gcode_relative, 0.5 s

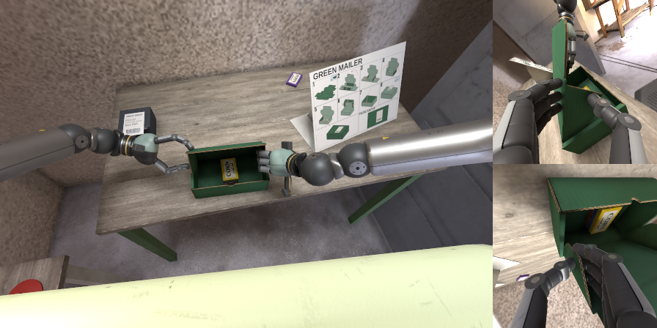R 509 -106 933, 62 38 -69, -25 93 29, 0, tips 0 -7 143, 23 6 146, 0 8 146, -23 9 146. L 517 135 967, -14 -95 -27, -77 28 -58, 40, tips 0 30 145, 23 -28 147, 0 -28 147, -23 -28 147. Base. Head -6 58. Camera 123 -6 1539, 52 -5 -85, -10 -99 0

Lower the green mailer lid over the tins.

T1 M100 (thumb) 0.0 -1.2 1.2
T1 M100 (middle) 0.0 -1.2 -0.2
T2 G91 G1 X4.7 Y-20.4 Z2.1 A0.0 B0.1 C0.4 S25.1
T2 M100 (thumb) 0.0 -9.1 -2.0
T2 M100 (index) 0.0 4.8 -0.9
T2 M100 (middle) 0.0 5.7 -1.0
T2 M100 (ring) 0.0 5.0 -1.2
